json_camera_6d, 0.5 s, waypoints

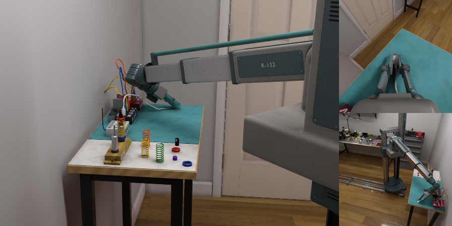R 22 -39 1890, 66 46 59, 54 26 -80, 13. Base. Camera 550, 1 -95 -30
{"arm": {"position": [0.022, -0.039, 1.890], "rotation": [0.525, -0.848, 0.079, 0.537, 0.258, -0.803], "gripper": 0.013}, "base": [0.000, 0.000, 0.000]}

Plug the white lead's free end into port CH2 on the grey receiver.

{"arm": {"position": [0.002, -0.076, 1.831], "rotation": [0.783, -0.616, -0.083, 0.138, 0.302, -0.943], "gripper": 0.000}, "base": [0.000, 0.000, 0.000]}
